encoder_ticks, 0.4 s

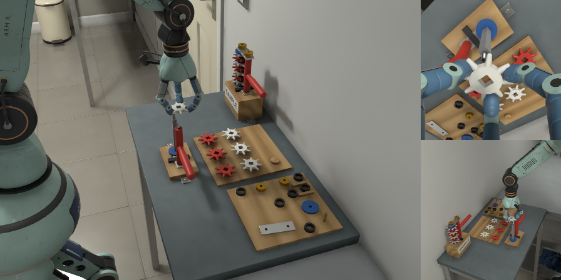R joints -10 5 122 -2 45 -11, 364 65 171, 1 0 -100, 92 39 1, 35, tips 0 -30 146, 17 12 146, -22 13 145. Torso joints 274. Base. Camera 172 -846 771, 23 76 -61, 96 -29 0
1931,2102,3432,2021,2561,1919,35,0,-30,146,17,12,146,-22,13,145,274,0,0,2048

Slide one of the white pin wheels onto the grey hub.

1914,2088,3457,2015,2557,1951,21,0,-26,145,15,8,145,-21,12,145,274,0,0,2048
